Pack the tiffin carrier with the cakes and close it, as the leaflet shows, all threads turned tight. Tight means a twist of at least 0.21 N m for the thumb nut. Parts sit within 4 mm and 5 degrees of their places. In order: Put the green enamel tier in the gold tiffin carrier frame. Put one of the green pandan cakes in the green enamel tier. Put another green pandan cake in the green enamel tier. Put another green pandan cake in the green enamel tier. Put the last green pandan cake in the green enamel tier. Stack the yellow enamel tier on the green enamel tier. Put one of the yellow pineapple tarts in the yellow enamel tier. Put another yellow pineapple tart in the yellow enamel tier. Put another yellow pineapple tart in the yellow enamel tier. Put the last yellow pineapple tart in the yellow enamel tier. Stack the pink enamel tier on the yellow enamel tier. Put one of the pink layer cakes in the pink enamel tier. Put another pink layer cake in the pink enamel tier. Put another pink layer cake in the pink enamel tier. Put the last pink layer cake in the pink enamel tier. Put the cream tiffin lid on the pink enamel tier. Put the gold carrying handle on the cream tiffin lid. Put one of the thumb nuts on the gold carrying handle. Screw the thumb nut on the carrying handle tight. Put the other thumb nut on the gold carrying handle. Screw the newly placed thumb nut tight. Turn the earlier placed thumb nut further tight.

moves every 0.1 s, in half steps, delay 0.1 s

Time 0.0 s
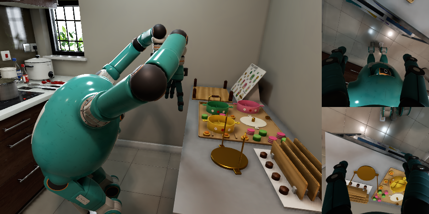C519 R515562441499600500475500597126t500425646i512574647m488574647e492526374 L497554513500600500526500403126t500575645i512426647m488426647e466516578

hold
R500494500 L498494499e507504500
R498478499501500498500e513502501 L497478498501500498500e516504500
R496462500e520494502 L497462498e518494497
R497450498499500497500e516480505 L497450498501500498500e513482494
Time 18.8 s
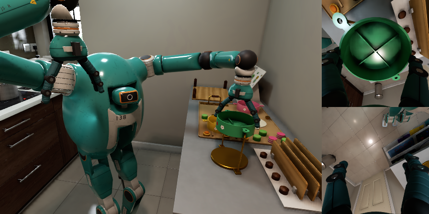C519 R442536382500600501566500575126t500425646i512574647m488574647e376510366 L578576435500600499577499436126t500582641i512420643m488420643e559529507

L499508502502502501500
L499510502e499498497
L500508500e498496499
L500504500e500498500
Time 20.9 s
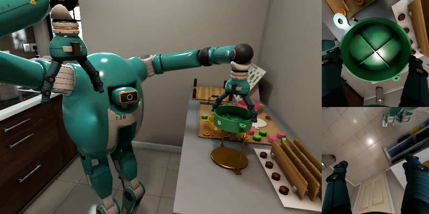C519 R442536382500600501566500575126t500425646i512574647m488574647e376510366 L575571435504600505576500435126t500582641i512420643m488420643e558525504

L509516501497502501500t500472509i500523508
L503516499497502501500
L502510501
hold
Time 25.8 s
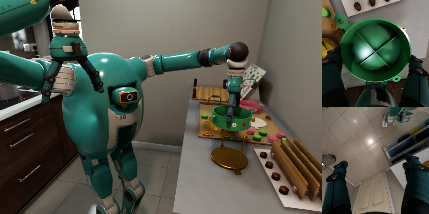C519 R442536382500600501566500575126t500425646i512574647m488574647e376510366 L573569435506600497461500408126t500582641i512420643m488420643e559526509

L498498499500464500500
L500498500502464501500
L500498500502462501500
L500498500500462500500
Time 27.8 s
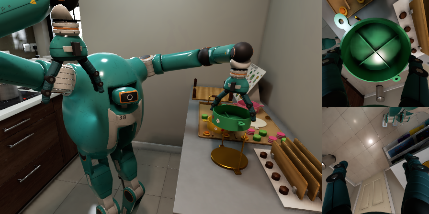C519 R442536382500600501566500575126t500425646i512574647m488574647e376510366 L573569435502600504576501435126t500582641i512420643m488420643e558524505

L522518502
L522522502
L516518500497500501500
L509516501t500471509i500522507
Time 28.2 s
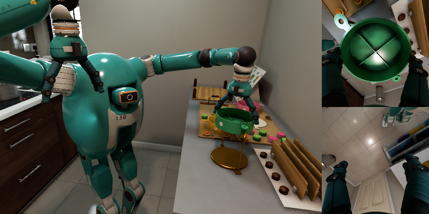C519 R442537382500600501566500575126t500425646i512574647m488574647e376510366 L577573436502600504576501435126t500582641i512420643m488420643e558526505

L503514502
L502508501
hold
hold
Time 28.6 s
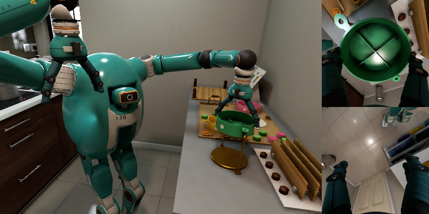C519 R442536382500600501566500575126t500425646i512574647m488574647e376510366 L578576436502600503576500435126t500582641i512420643m488420643e559528506

hold
L498504499
L498508499
L498512499
L498510499
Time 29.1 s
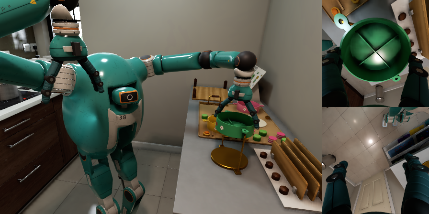C519 R442536382500600501566500575126t500425646i512574647m488574647e376510366 L578577436502600503576500435126t500582641i512420643m488420643e559528506

L499506502
L499502502503498499500
hold
L500500500
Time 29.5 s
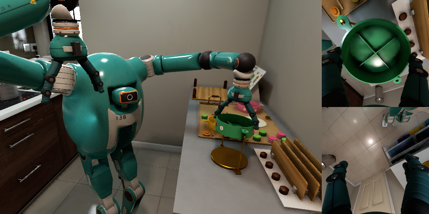C519 R442536382500600501566500575126t500425646i512574647m488574647e376510366 L578578436502600503577500436126t500582641i512420643m488420643e559529506

L500502500
L500508500501502498500
L500514500502502497500
L500516500502500497500
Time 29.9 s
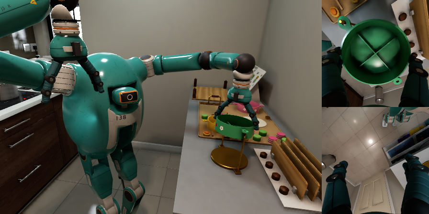C519 R442536382500600501566500575126t500425646i512574647m488574647e376510366 L578579436503600503576499435126t500582641i512421643m488420643e559529506

L498518499502500497500
L498522499502500497500
L500526500504500498500
Li500523507m500524507
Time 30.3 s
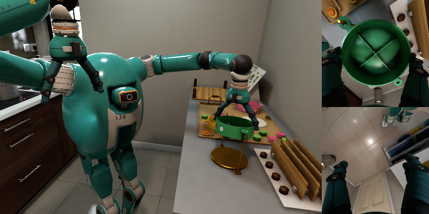C519 R442537382500600501566500575126t500425646i512574647m488574647e376510367 L578580436507600502576496435126t500583641i512421643m488420643e559529506

hold
hold
hold
hold
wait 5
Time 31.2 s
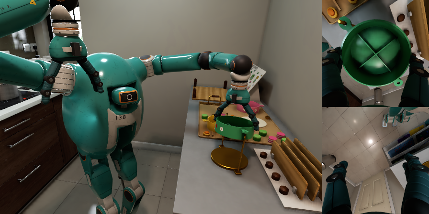C519 R442537382500600501566500575126t500425646i512574647m488574647e376510366 L578580436507600503576496435126t500583640i512421643m488421643e559529506

hold
L501520503
L501516503
L501512503
L502508501
L500504500
L498492499
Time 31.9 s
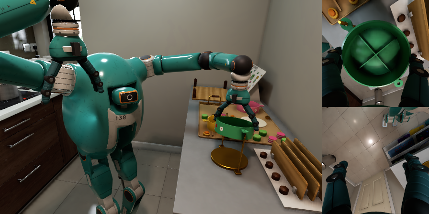C519 R442537382500600501566500575126t500425646i512574647m488574647e376511366 L578581436507600504576497435126t500583641i512422644m488421643e559530506

L498488499
L500488500
L501490498
L501490498
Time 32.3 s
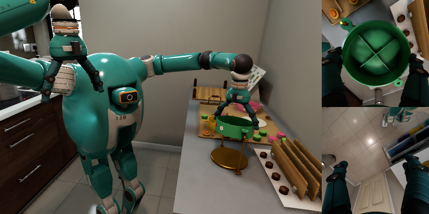C519 R442536382500600501566500575126t500425646i512574647m488574647e376510367 L578579436507600504576497435126t500583641i512422644m488421643e559529506

L500490500
L500492500
L501500498
L501508498
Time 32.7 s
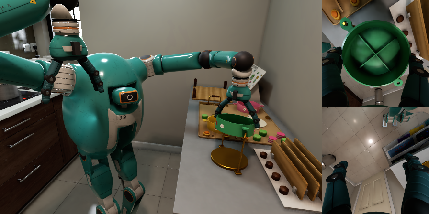C519 R442536382500600501566500575126t500425646i512574647m488574647e376510366 L578577436507600504576498435126t500583641i512422644m488421643e559528505

L500512500
L500512500
L500510500
L500510500
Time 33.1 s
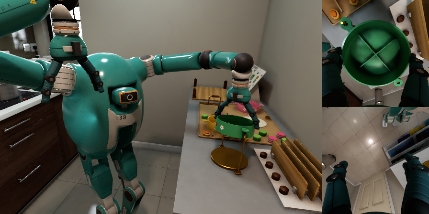C519 R442536382500600501566500575126t500425646i512574647m488574647e376510366 L578579436507600504576498435126t500583641i512422644m488421643e559528505

L500510500
L500512500
L500512500
L498510499
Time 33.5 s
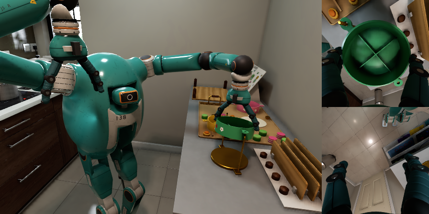C519 R442536382500600501566500575126t500425646i512574647m488574647e376510366 L578581436507600504576498435126t500583641i512422644m488421643e559529505

L498510499
L500510500
hold
hold
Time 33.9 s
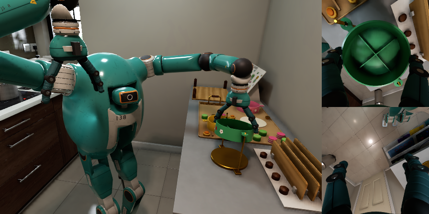C519 R442536382500600501566500575126t500425646i512574647m488574647e376510366 L578583436507600504576498435126t500583641i512422644m488421643e559531506

hold
L500494500
L500492500
L500490500
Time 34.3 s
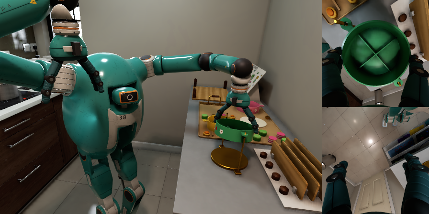C519 R442536382500600501566500575126t500425646i512574647m488574647e376510366 L578583436507600504576498435126t500583641i512422644m488421643e559530506

L500490500
L498490499
L497492498
L498498499
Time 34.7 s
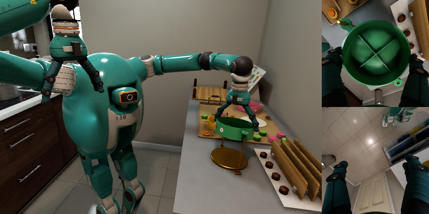C519 R442536382500600501566500575126t500425646i512574647m488574647e376510366 L578581436507600504576498435126t500583641i512422644m488421643e559530505

L498504499
L498508499
L498510499
L498508499
